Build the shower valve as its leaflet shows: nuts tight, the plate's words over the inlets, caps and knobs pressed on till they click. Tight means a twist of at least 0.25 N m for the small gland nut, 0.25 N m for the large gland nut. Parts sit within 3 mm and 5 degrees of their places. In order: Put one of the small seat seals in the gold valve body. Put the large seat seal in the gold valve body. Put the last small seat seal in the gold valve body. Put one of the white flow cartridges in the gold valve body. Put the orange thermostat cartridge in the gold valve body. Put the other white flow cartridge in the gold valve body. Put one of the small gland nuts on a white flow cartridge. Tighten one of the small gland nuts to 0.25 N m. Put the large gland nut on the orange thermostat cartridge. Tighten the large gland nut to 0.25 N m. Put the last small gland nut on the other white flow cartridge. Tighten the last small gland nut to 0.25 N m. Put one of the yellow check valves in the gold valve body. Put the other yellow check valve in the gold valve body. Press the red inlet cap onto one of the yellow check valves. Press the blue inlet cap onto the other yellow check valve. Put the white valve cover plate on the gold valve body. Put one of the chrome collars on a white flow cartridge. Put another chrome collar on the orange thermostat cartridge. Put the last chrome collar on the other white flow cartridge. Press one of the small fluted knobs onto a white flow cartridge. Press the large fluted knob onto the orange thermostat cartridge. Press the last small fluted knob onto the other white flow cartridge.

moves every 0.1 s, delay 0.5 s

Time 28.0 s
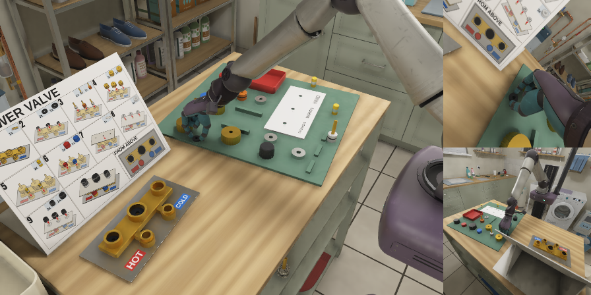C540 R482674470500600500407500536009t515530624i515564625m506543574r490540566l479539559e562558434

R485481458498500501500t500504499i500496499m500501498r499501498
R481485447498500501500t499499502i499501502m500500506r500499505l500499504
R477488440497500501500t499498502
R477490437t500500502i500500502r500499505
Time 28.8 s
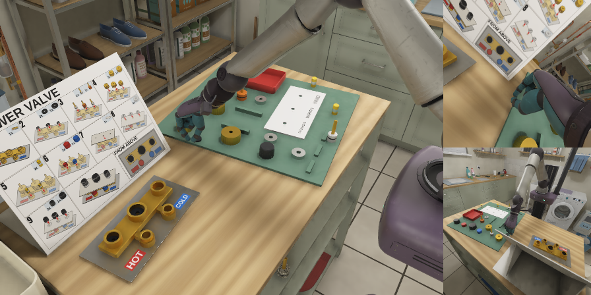C540 R477668458499600498407500536000t516538623i516555624m507544569r490541561l478540555e559552425

Rt501510496i502489496m500500497r500501498l501500498
R504498506t500507497i501492497r500500498
R509496518501500500500t500497499i500503499m500500499r500500499l500500499
R515496533t500486500i498518501m500500502r500500501l500500501
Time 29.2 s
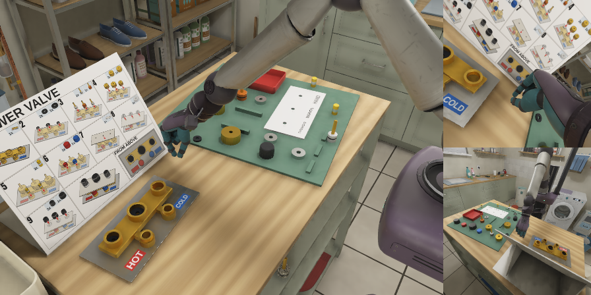C540 R471665440498600496407500536000t515539624i517554626m507543575r490540566l478539559e554549413

R520500546502500499500t500482500i498519500l500500502
R523504553502500499500t500485501
R524506556502500499500r500500501
R521507550502500499500i500502500
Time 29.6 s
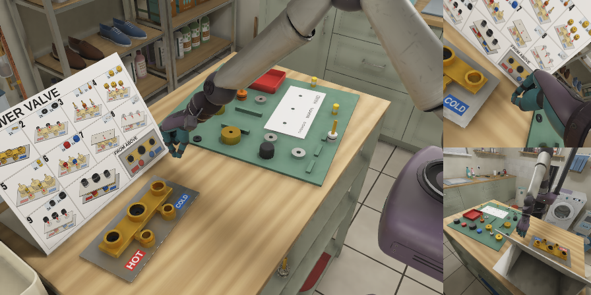C540 R471665441498600496407500536000t515541624i517551625m507543572r490540565l479539558e554549413

R517508539
R511508523
R506505511
hold
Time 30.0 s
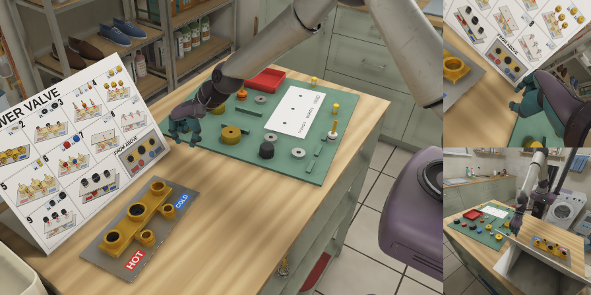C540 R477666457499600498407500536018t515524624i515570625m507543574r490540566l479539560e561551425

hold
hold
R501506499
R501513499
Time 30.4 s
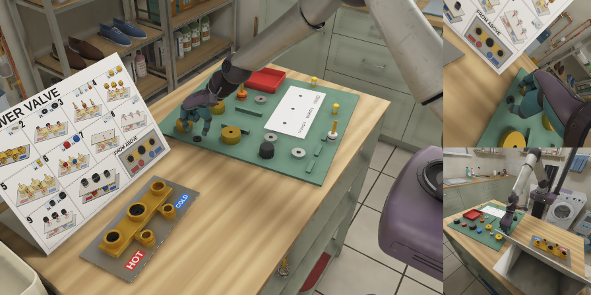C540 R482668469500600499407500536020t515522625i515571625m507543574r490540566l479539560e564554431

R501516499
R501514500
R501508500
hold
